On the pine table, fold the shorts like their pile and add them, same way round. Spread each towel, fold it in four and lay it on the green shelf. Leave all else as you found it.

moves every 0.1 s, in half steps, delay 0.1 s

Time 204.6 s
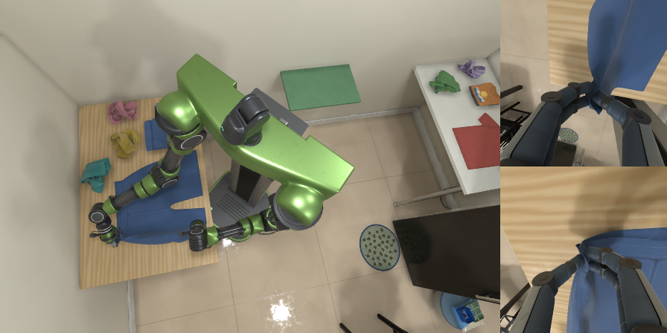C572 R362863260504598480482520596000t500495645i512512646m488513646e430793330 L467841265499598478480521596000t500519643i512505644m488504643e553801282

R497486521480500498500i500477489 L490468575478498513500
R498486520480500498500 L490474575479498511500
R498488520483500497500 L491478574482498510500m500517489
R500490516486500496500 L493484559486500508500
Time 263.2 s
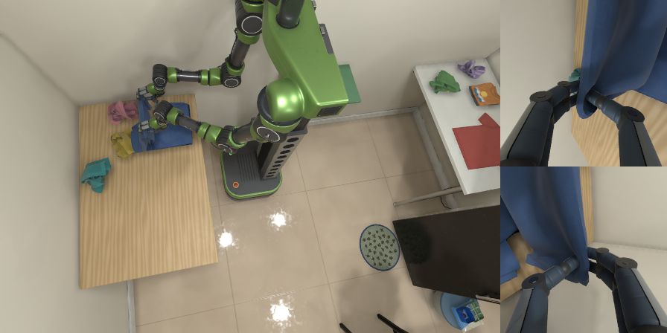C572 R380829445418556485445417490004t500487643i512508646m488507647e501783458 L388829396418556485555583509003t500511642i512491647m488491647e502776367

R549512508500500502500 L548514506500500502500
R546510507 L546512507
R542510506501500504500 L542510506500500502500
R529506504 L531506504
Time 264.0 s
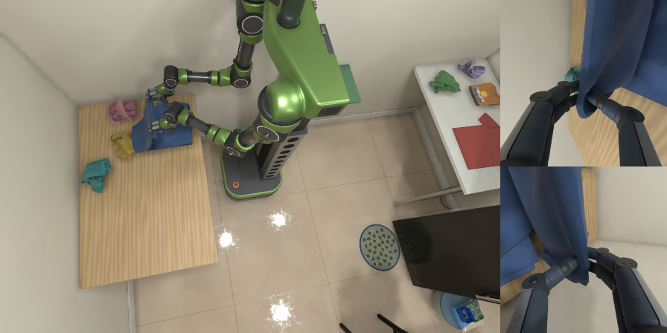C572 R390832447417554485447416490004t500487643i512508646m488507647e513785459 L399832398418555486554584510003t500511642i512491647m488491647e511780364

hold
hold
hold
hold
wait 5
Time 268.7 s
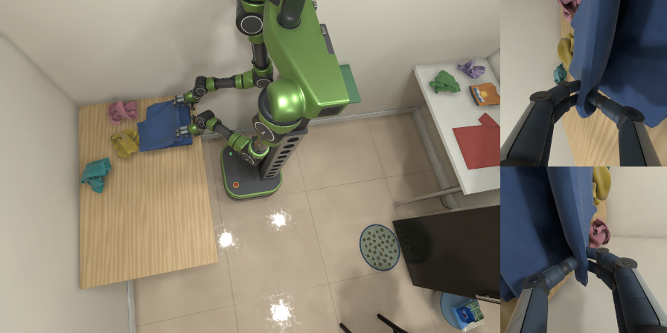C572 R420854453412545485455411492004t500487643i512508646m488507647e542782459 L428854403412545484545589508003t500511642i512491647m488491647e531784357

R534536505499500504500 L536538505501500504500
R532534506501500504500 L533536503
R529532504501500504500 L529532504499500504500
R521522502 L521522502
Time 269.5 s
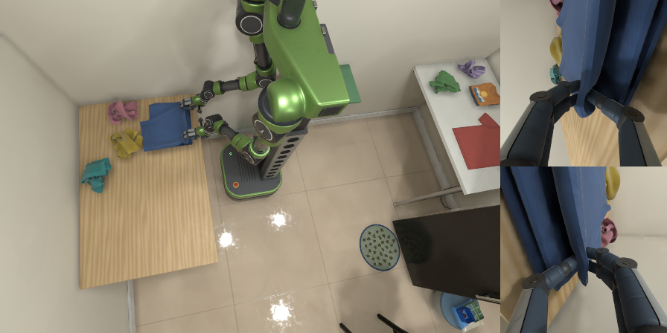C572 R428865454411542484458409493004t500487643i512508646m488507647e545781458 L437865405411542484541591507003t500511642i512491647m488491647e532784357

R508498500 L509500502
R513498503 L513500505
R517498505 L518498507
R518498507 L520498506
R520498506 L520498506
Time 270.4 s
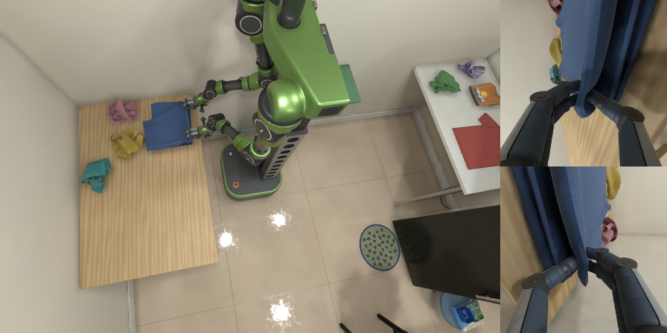C572 R432864455411542484458409492004t500487643i512508646m488507647e548780457 L441865406411542484541591507003t500511642i512491647m488491647e533784356

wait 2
Rt500524487i500481489m500479488 Lt500478488i500522488m500521488
Rt500510495i500495496m500494495 L504498499t500492497i500507495m500507495
R504498499t500493501i500512500m500512499 Lt500510502i500490499m500489499
Rt500486502i500518501m500518500 Lt500516503i500484500m500484500
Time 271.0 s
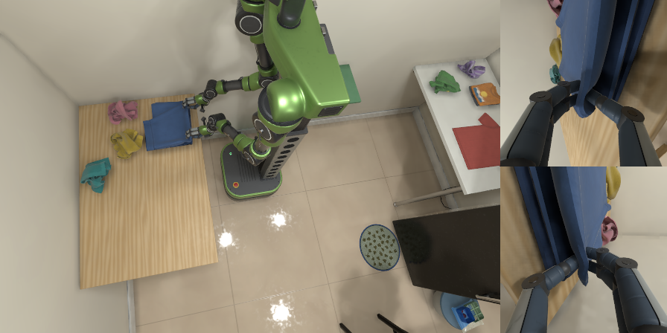C572 R432864456411542484458409492004t500487643i512508646m488508646e548780456 L441865407411542484541591507003t500511642i512490647m488490647e533784356

Rt500484503i500519502m500519501 Lt500518503i500483500m500483500
R502498500t500489502i500511501m500512501 L502498500i500489501m500489501
Rt500497500i500504500m500504500 Lt500505501i500496500m500496500
hold
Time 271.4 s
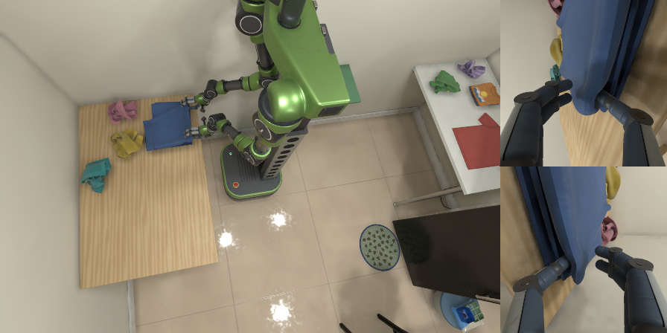C572 R433864456411542484458409492037t500472646i512526647m488526647e548780456 L441864407411542484541591507034t500525645i512474647m488474646e533784356

Rt500501500i500499500m500499500 Lt500503501m500501500
R502498500 L502500498502500498500t500504501
R506496501501500494500 L508500498502500491500
R515494501503500485500 L515498501503500483500
R523492503503500475500 L523494503503500475500t500504501
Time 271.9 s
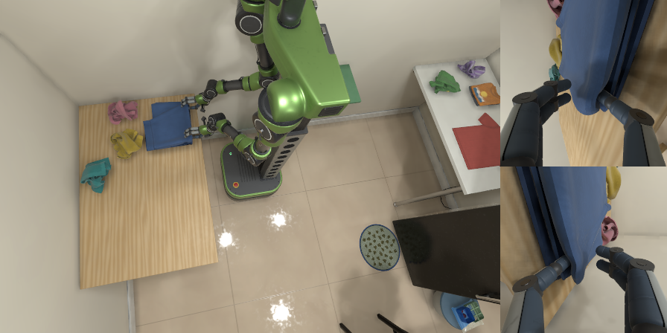C572 R433864456411544484457410492037t500473646i512526647m488526647e549780456 L442864407412544484543590508035t500526645i512474647m488474647e533784356

R529488504506500468500 L529490504506500468500
R534484505506500462500 L534484505507500464500
R536480507508500460500 L536480505508500462500t500499500
R536472507508500460500 L536472505508500460500t500498499
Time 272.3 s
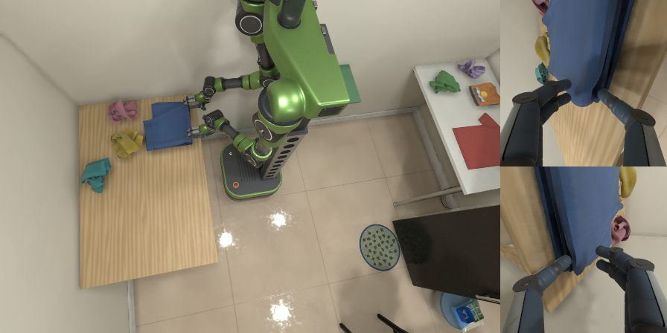C572 R438863457421559486442419490036t500473646i512526647m488526647e550779457 L446863407421559486558581510039t500530646i512474647m488474647e534785354

R532466508506500462500 L533466503506500462500t500497499
R524458507507500464500 L527458503507500464500
R517452505505500466500 L518454498505500466500t500499500
R507446503506500470500 L509446494506500470500
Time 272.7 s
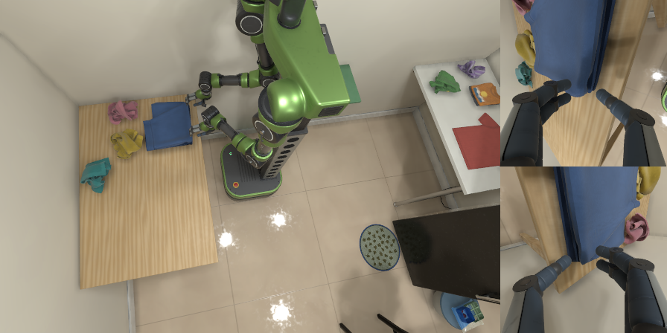C572 R443858458435575488426434487036t500473646i512526647m488526647e549780457 L452858408435575488574566513036t500527645i512474647m488474647e535785353

R500444502505500474500 L500444492505500474500
R496458501503500483500 L498456492503500483500
R498474500502500489500 L499474496502500489500
R500490500
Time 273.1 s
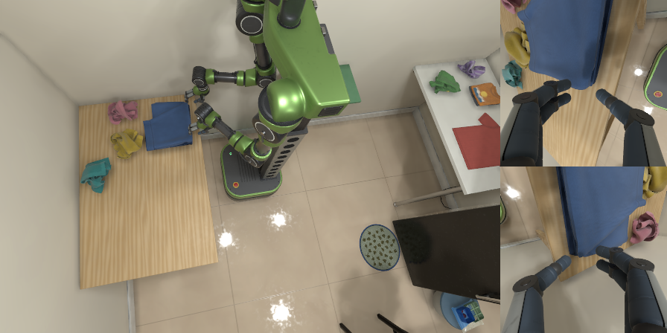C572 R443850458445583490418444486036t500473646i512526647m488526647e545781458 L452850407445583491582555515036t500527646i512474647m488474647e534785354

hold
hold
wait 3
R500500498
hold
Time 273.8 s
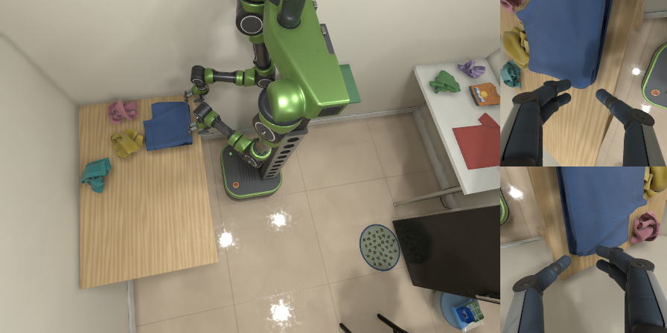C572 R443850458446584491417446485036t500473646i512526647m488526647e544781458 L452850407447584491583554515036t500527646i512474647m488474647e533785354

hold
R502500500
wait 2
B503501500
B510503500
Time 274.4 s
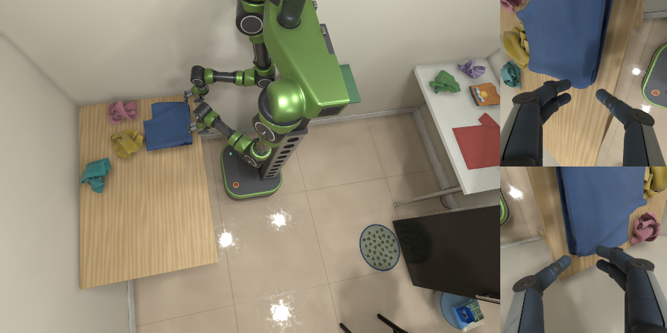C572 R443850458446584490417446485036t500473646i512526647m488526647e544781458 L452850407447584491583554515036t500527646i512474647m488474647e533785354

L500500498 B521507500
B533511500
B543515500
B551517500
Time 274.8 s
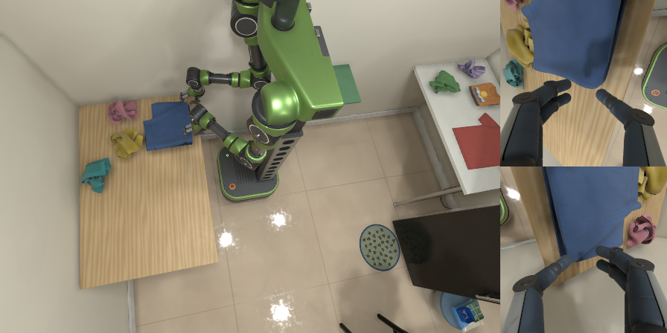C572 R435850454446584490418445486036t500473646i512526647m488526647e537781454 L444849403446584490582555514036t500527646i512474647m488474647e526785350

B556519500
B559520500
B559520500
B557519500
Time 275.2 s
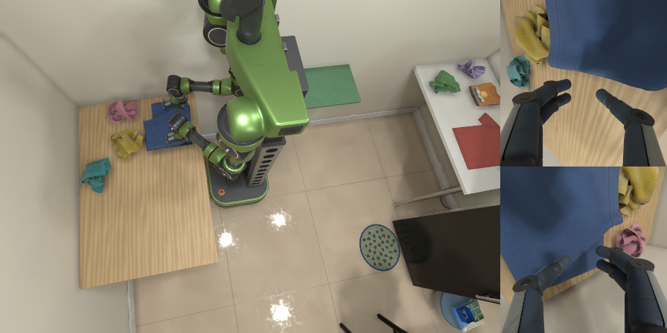C572 R415850443446584491417446485036t500473646i512526647m488526647e516781443 L424850391447584491583554515036t500527646i512474647m488474647e505785339

B553517500
B547515501
B538513501
B528510500
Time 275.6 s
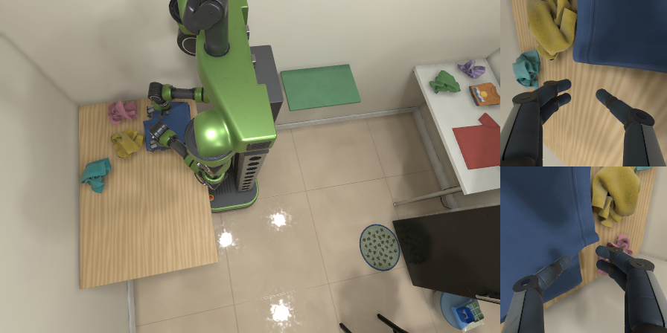C572 R391850430447584491417446485036t500473646i512526647m488526647e495781432 L401850379447584491583554515036t500527646i512474647m488474647e484785328

B517506499
hold
hold
hold
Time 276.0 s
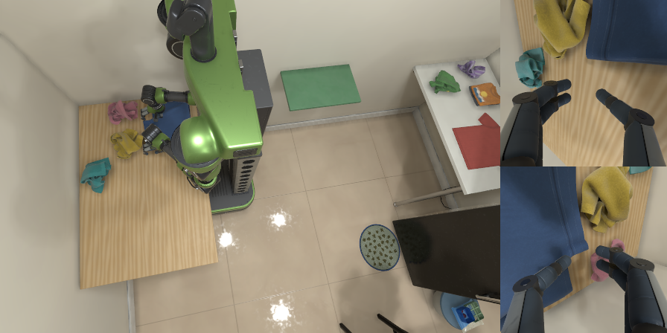C572 R386850427447584491417446485036t500473646i512526647m488526647e488781427 L396850375447584491583554515036t500527646i512474647m488474647e477785323

hold
hold
hold
hold
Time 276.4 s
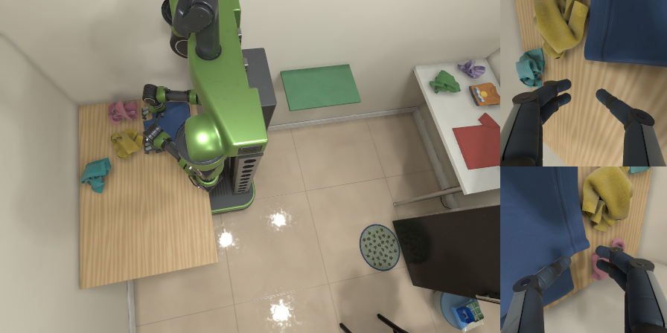C572 R387850428446584490417445485036t500473646i512526647m488526647e487781427 L396850376446584491583554515036t500527646i512474647m488474647e477785324

hold
hold
hold
hold
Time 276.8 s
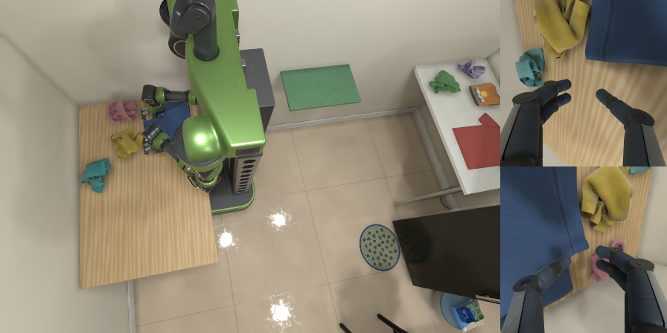C572 R386850427446584491417446485036t500473646i512526647m488526647e487781427 L396850376447584491583554515036t500527646i512474647m488474647e477785323

hold
hold
R488492490499510496500 L498494488500504502500t500502500i500498500m500498500
R476484484496520493500 L493490477501506504500
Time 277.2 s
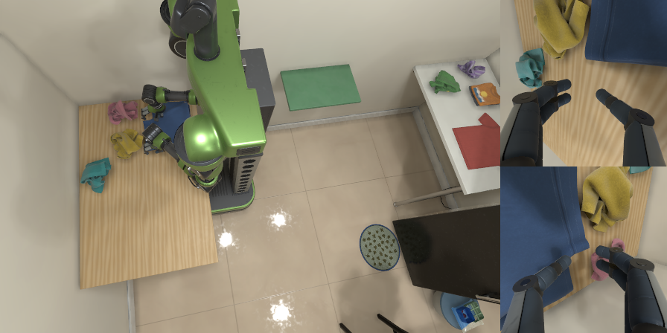C572 R386850427446584491417446485036t500473646i512526647m488526647e487781427 L396850376447584491583554515036t500527646i512474647m488474647e477785323

R463476477496528489500 L489484468499510504500
R458472474495532487500 L486482464499512506500
R453472471495536487500 L482482463499512506500
R453470469495538487500 L482482461499512506500
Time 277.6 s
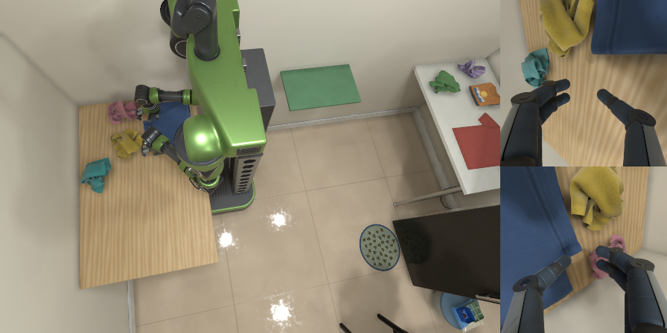C572 R381847424451587497413450499036t500473646i512526647m488526647e481783429 L394848371444583494582556510040t500529646i512472647m488472647e479785322

R450470467495540485500 L479480459499512506500
R450470465495540485500 L479480459499514506500
R450472465494540483500 L477480460499514506500
R450472463493542485500 L475482460499514506500
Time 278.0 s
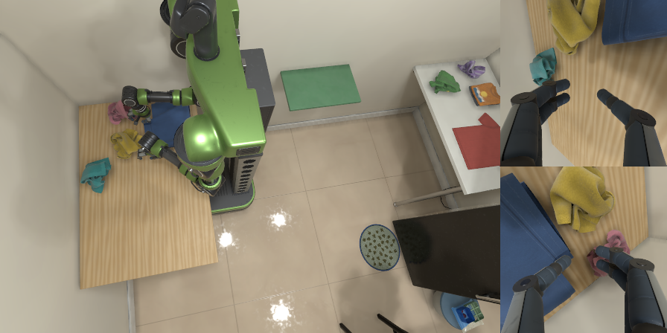C572 R373842419458591504412458520036t500473646i512526647m488526647e468785429 L390845365441581498581559504040t500529646i512472647m488472647e481785320

R450472463492544483500 L474480461500514508500
R447474462492544483500 L472482461500514508500
R447476460494544483500 L470482461500516508500
R449478459494546483500 L468482464500516508500
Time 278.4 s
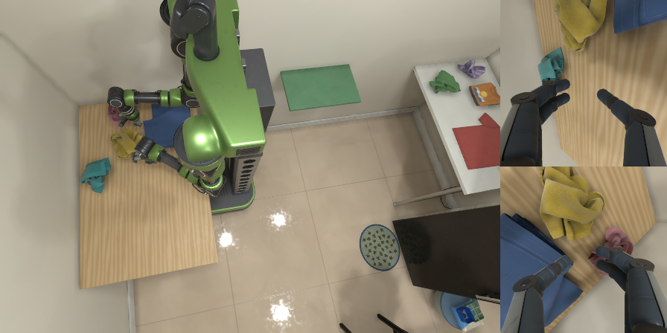C572 R366839414467594509415466540036t500473646i512526647m488526647e455784427 L386842360439579502579562499040t500529646i512472647m488472647e483785319

R449480459494546483500 L466482466500516508500
R448482458492546483500 L467484468500514508500
R448486458492546483500 L463484471500516508500
R450490457490548484500 L461484471499516506500
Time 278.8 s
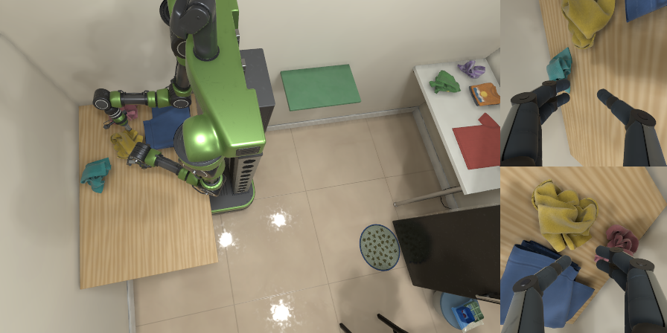C572 R356836407481597514427476564036t500473646i512526647m488526647e441782425 L380839354435576508575565491040t500529646i512472647m488472647e483785319

R452494457491550487500 L460484474501516506500
R452496457491550494500 L458486476501518506500
R454498456491550498500 L456486476502518508500
R456498454492550500500 L457488478502520508500
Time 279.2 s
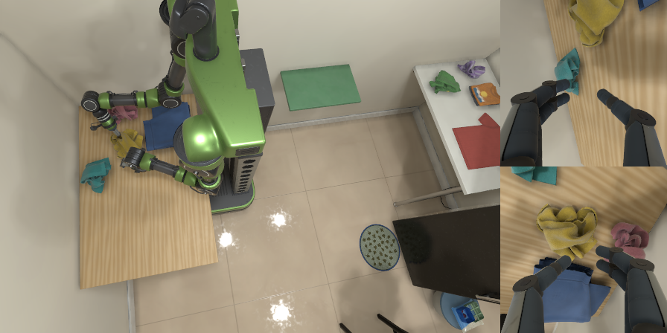C572 R349835401490599513443484580036t500473646i512526647m488526647e430779423 L374837350434574514572567485040t500529646i512472647m488472647e480785320

R458498454492550500500 L455486479501518506500
R458498454492550500500 L453486479503518505500
R458498454492548500500 L452488477503518505500
R460498455492548502500 L451490479503518505500
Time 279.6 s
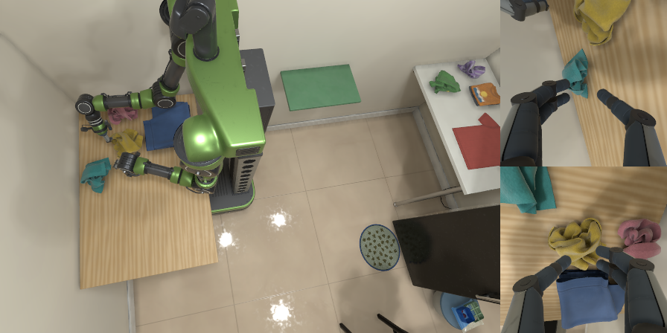C572 R341835393495599511470488595036t500473646i512526647m488526647e424776421 L365835347434571523568570478040t500529646i512472647m488472647e476785321

R462498455492548502500 L451490479501518506500
R464498454492546502500 L449490482501518506500
R466498454492546500500 L451490481501518506500
R468498455492544500500 L452490483501518506500
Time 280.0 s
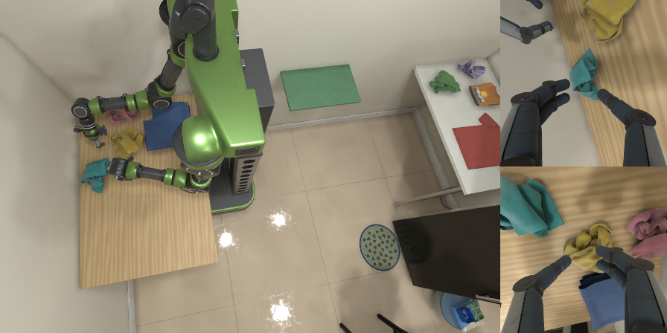C572 R334835385498600508496492600036t500473646i512526647m488526647e420774419 L357834344434569531563573472040t500529646i512472647m488472647e469784321

R468498455492544500500 L452492483501516506500
R469498457492542502500 L452492485501516506500
R471498459492540502500 L452492485503514505500
R474498461494538501500 L454494487503514504500
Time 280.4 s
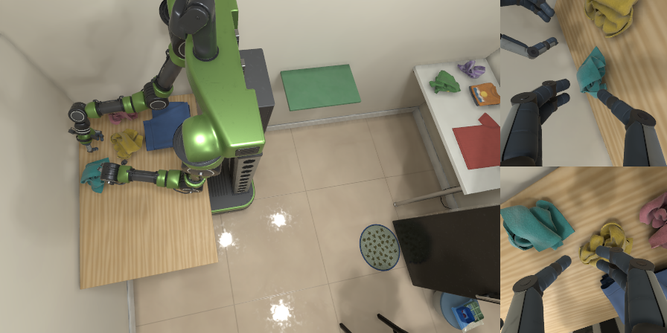C572 R330835379500600505517496598036t500473646i512526647m488526647e417772416 L350833342435567537558574468040t500529646i512472647m488472647e462783321

R475496460494536501500 L455494489501514504500
R478498464494534501500 L457494490501514504500
R487498474496524501500 L470496494
hold
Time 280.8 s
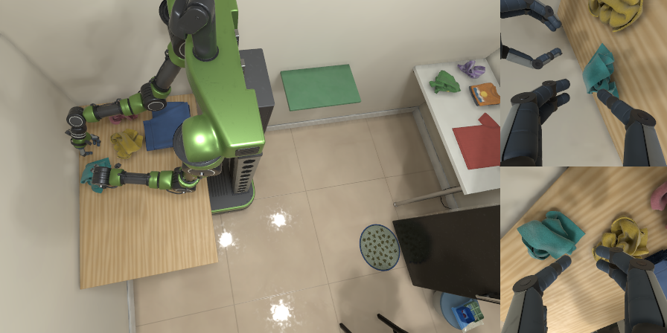C572 R325835372500600501539499592036t500473646i512526647m488526647e415771414 L341832340437565543554576464040t500529646i512472647m488472647e454781320

hold
hold
hold
hold
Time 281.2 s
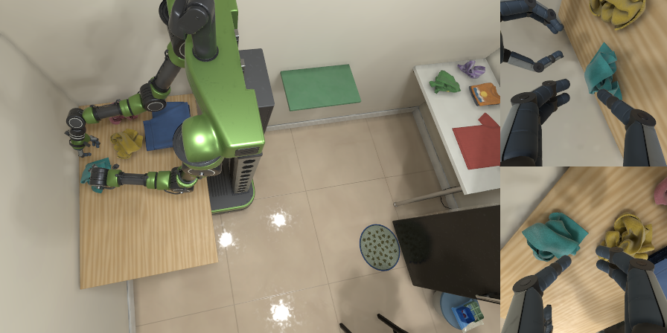C572 R324835371500600500542500591036t500473646i512526647m488526647e414770413 L340832339438565544553576463040t500529646i512472647m488472647e452780320

hold
R502498502
R503498504
hold
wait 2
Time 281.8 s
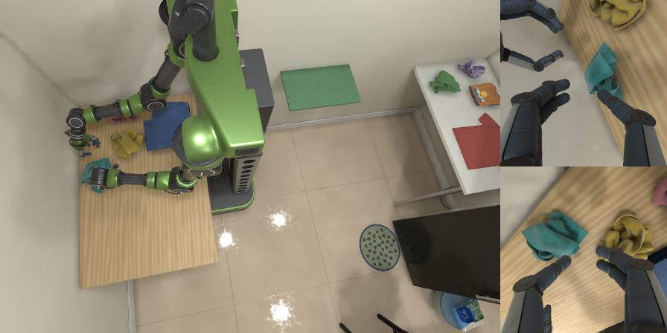C572 R324835371500600500542500591036t500473646i512526647m488526647e414770413 L340832339438565544553576463040t500529646i512472647m488472647e452780320

hold
R502502500 L502502500
R502514500e496512499 L502514500e498514500
R502532500e496530499 L502532500e498532500
R502550500e496546499 L502550502e498548500
